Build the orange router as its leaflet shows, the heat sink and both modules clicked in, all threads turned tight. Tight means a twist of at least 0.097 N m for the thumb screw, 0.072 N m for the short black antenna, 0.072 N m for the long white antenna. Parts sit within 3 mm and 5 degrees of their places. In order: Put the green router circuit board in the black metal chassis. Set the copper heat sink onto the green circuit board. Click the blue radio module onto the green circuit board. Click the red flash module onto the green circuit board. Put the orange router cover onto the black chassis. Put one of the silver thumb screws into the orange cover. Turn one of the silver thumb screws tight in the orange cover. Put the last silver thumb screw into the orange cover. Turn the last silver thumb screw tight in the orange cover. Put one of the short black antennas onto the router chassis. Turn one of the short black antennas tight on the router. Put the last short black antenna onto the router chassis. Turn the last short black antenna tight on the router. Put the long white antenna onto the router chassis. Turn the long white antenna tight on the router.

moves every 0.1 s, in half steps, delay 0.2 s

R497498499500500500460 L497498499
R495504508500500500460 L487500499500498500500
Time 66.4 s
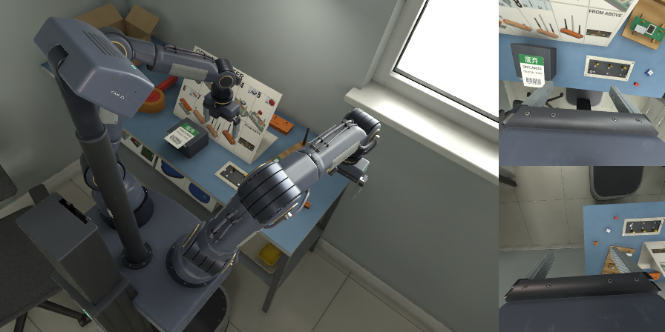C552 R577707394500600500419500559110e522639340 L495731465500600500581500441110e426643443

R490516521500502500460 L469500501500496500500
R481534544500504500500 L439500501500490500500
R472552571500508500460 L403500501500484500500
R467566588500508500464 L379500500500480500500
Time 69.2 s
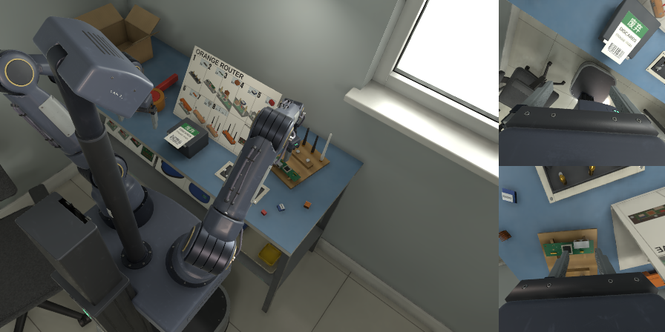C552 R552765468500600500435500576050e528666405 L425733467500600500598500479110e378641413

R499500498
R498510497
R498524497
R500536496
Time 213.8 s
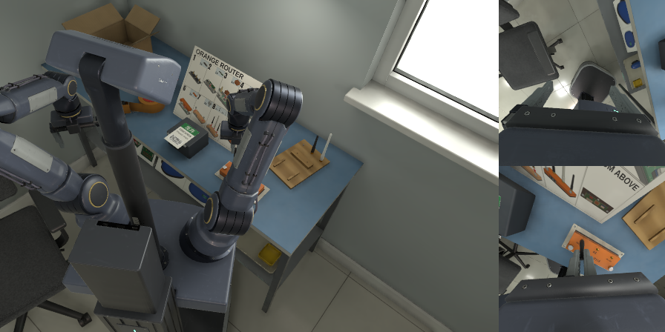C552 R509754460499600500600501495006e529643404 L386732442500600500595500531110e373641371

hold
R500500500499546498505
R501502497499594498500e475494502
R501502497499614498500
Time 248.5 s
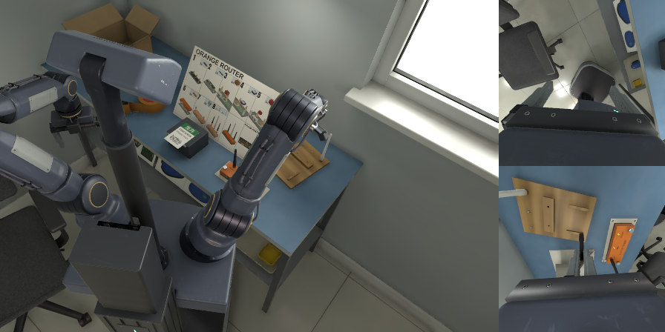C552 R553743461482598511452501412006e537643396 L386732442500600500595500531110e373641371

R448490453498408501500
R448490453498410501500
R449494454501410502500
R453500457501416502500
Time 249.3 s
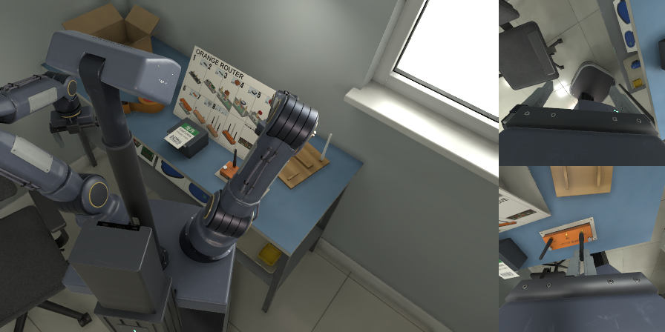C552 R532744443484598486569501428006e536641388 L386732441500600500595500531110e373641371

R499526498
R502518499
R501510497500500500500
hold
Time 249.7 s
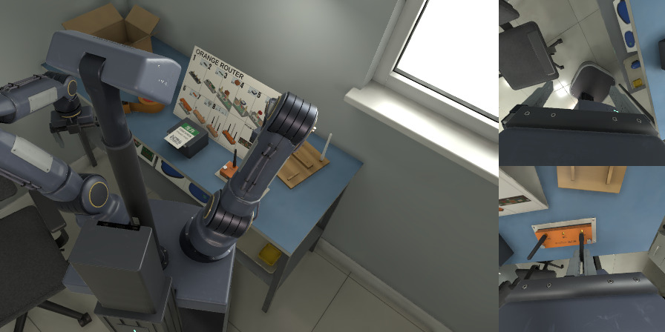C552 R530750442486598484576501435006e536642391 L386732442500600500595500531110e373641371

hold
R500498500
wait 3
R501500497
R501502497
R501506497
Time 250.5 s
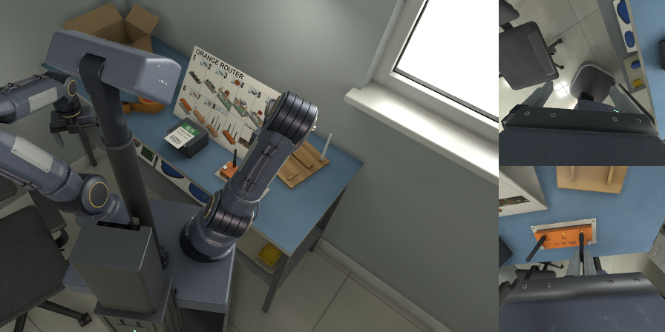C552 R530751442486598484576501435006e536642393 L386732441500600500595500531110e373641371

R499508498
R499510498
R499510498
hold
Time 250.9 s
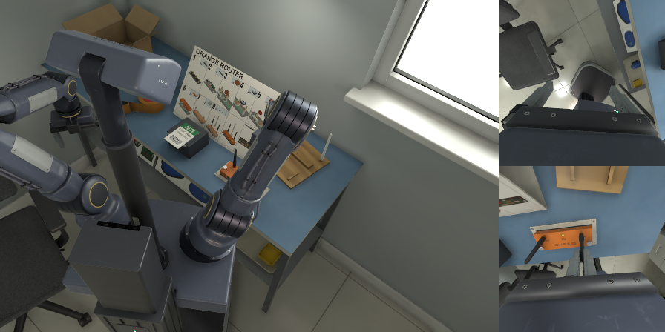C552 R530753442486598484576501435006e536642393 L386732441500600500595500531110e373641371

hold
hold
R500500500500500500511
hold
hold
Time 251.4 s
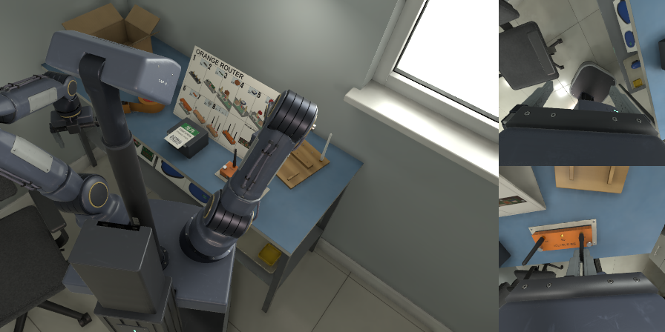C552 R530754442486598484576500435006e537642394 L386732441500600500595500531110e373641371

hold
R501500497
R501504497503494498500
R501512497508486495500
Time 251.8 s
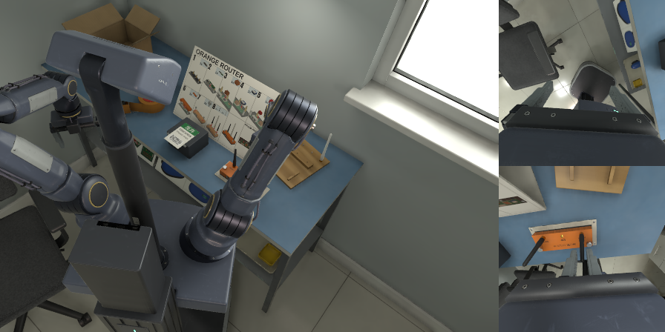C552 R530754442486598484576500435017e537643395 L386732442500600500595500531110e373641371

R499524498513474491500
R499534498518466488500
R499534498518466488500
R501528497518470491500
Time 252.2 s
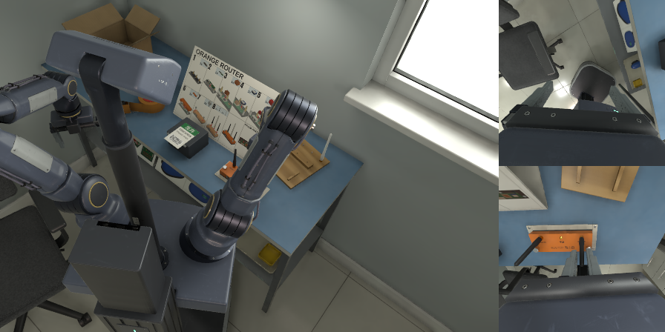C552 R530758442492599489584501446017e536642395 L386732441500600500595500531110e373641371

R499518498513478494500
R499510498508488497500
R500504500503494498500
hold
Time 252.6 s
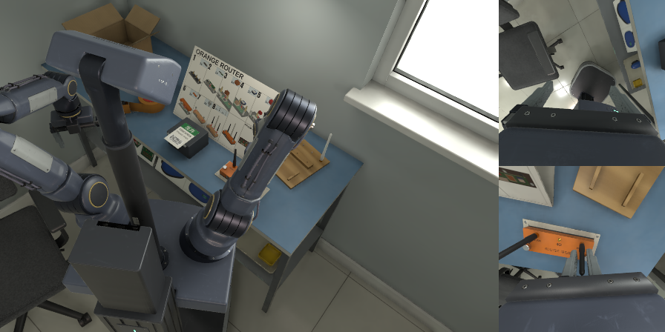C552 R530763442500600499593500464017e536642395 L386732441500600500595500531110e373641371

R499500498500500500500
hold
R501498497500500500489
R502498499
hold
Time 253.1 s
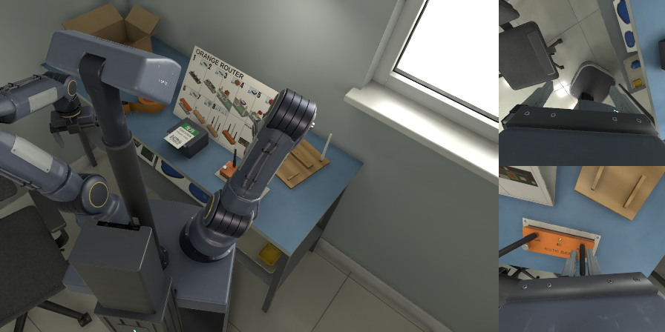C552 R530764442500600500594500465017e536643395 L386732441500600500595500531110e373641371

hold
R500500500500508500500
R500500500500548500500
R501502497500590500497
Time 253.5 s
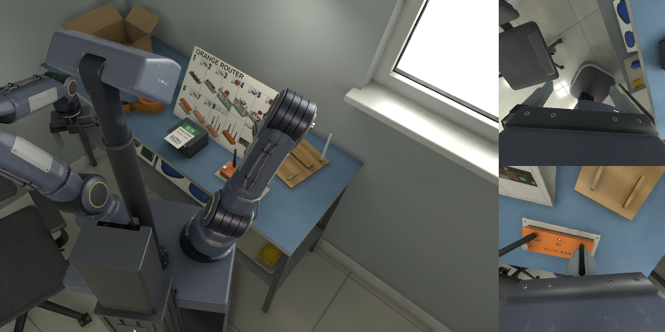C552 R530764442500600500594500465009e536643395 L386732441500600500595500531110e373641371

R501502497500612500500e479494509
R501504497500614500500
R501504497500614500500
R501504497500614500500
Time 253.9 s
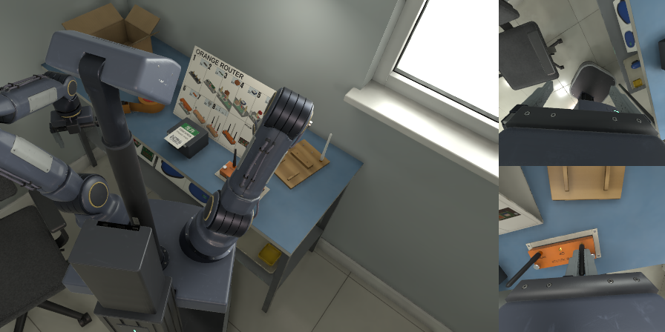C552 R530764442500600500561500421009e534642396 L386732441500600500595500531110e373641371

R501504497500614500500
R501504497500614500500
R501504497500614500500
R501504497500616500500e468496513
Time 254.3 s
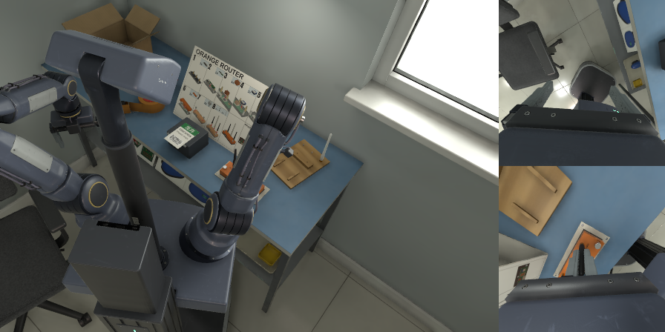C552 R530764442500600500481500402009e530641397 L386733441500600500595500531110e373641371

R500504496500614500500
R500504496500614500500
R500504496500616500500
R500504496500616500500
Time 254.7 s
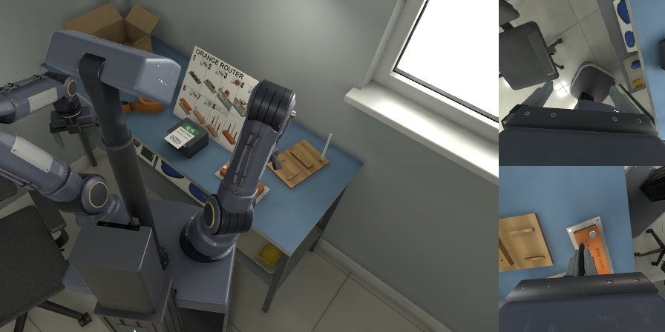C552 R530764442500600500414500449009e524640399 L386733441500600500595500531110e373641371

R500504496500614500500e458500520
R500504496500614500500
R500504496500614500500
R500504496500614500500
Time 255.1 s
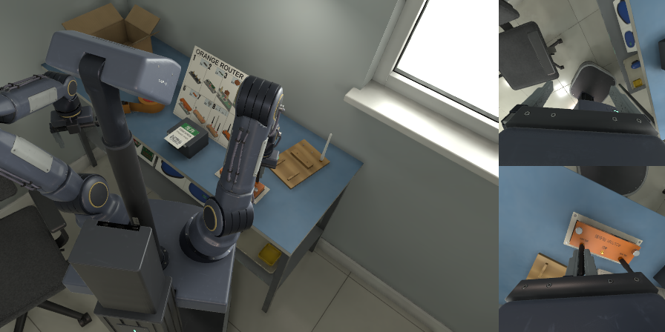C552 R531764442500600500405500531009e517639402 L386732442500600500595500531110e373641371

R500504496500616500500e444508524
R498504497500616500500
R498504497500616500500
R498504497500612500500
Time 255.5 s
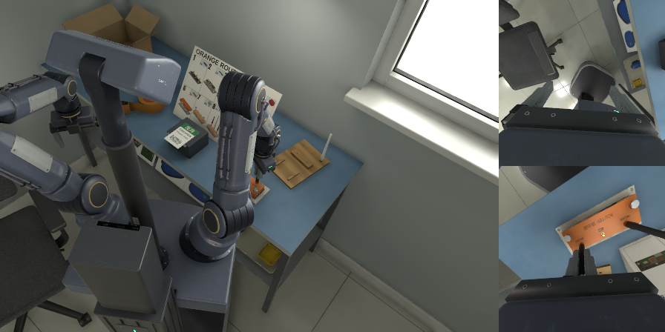C552 R531764442500600500460500592009e507640406 L386732441500600500595500531110e373641371

R498504497500614500500
R498504497500614500500
R499504498500616500500
R499504498500614500500
